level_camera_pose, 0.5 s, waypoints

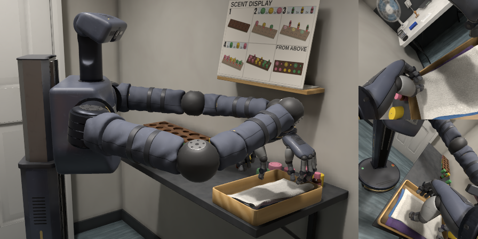R 215 415 1082, 0 100 0, -59 0 81, 57, tips 15 11 125, 21 83 125, 4 83 126, -13 84 122, -28 85 109. L 369 465 1152, 0 100 0, -60 0 80, 10, tips 14 -34 125, 21 -59 126, 4 -59 125, -13 -60 122, -27 -62 109. Base. Camera 1342, 0 24 97, 100 -1 0
R554604521500600500441500581057t500500500i500500500m500500500r500500500l500500500 L592616538500600500440500580010t500500500i500500500m500500500r500500500l500500500 B500500500

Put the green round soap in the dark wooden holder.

L587607542500600500440500580018t500504500i500496500m500496500r500496500l500496500
